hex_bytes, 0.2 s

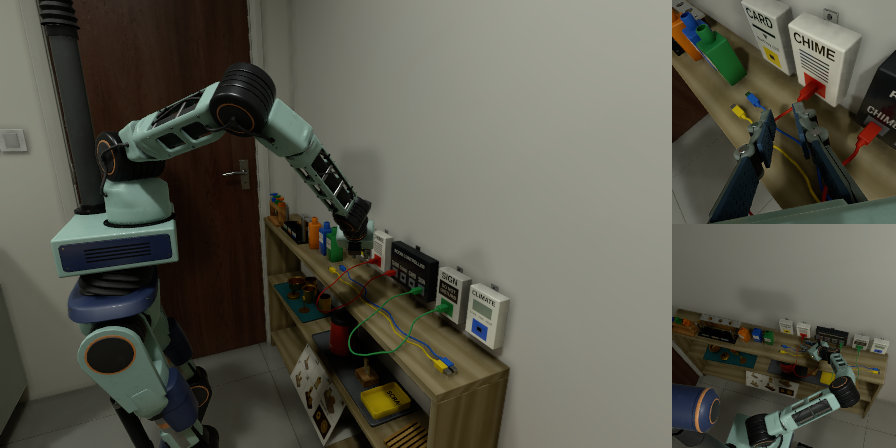R 72 390 1024, 12 64 76, 99 -1 -16, 25. Base. Camera 501, 0 28 96, 100 0 0

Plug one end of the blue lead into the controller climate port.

87671C8EF9557CC6CECCB800800800
